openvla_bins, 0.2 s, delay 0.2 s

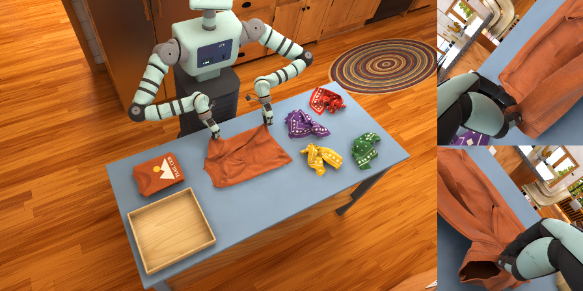R -20 -43 1454, 3 63 78, 58 62 -52, 0, tips 15 40 102, 16 48 105, 3 41 102. L 249 -117 1533, 1 63 77, -43 -70 57, 0, tips 14 -38 101, 18 -49 105, 3 -45 103. Base. Camera 2098, 3 -57 -82

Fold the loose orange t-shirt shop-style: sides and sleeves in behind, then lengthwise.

128 128 129 128 128 128 0 128 128 128 128 128 128 128 128 128 128 128 128 127 128 128 0 128 128 128 128 128 128 128 128 128 128 128 128
